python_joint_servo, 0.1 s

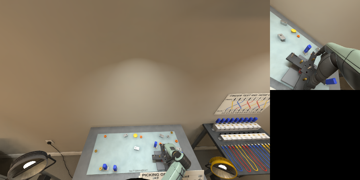R joints 44 1 94 29 -72 -54, 471 -236 138, -1 1 -100, 100 10 -1, 82, tips 20 -13 148, 20 125 149, 7 52 90, -13 48 79. Torso joints 834. Base. Camera 117 6 1069, 80 5 -60, 7 -100 0
arm.servo_j([0.776, 0.009, 1.636, 0.502, -1.252, -0.936])
arm.gripper.move(0.082)
arm.move_thumb(0.020, -0.013, 0.148)
arm.move_index(0.020, 0.125, 0.149)
arm.move_middle(0.007, 0.052, 0.090)
arm.move_ring(-0.013, 0.048, 0.079)
torso.move(0.834)
base.move(0.000, 0.000, 0.000)

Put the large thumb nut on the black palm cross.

arm.servo_j([0.772, 0.019, 1.686, 0.492, -1.302, -0.903])
arm.gripper.move(0.066)
arm.move_thumb(0.019, -0.001, 0.149)
arm.move_index(0.020, 0.112, 0.150)
arm.move_ring(-0.013, 0.049, 0.079)
